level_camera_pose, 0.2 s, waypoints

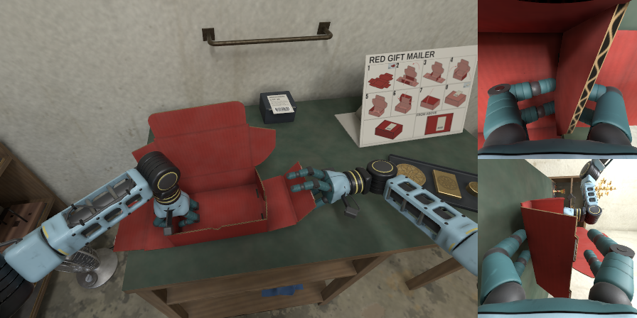R 137 500 331, -98 15 -13, -15 -99 -2, 88, tips 19 -52 131, 19 52 131, -19 52 131, -19 -53 131. L -164 599 306, 1 100 0, -99 1 -13, 0, tips 19 5 107, 19 -7 106, -19 -5 106, -19 8 107. Base. Camera 593, 0 74 67, 100 0 0
R534625333402515487485401498088t500500500i500500500m500500500r500500500 L459650326501600500401501487000t500500500i500500500m500500500r500500500 B500500500

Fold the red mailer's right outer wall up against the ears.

R530620333401504487496400499086t499502500r500502501 L459652326500600500401500487000t500490494i500514490m500512490r500487490
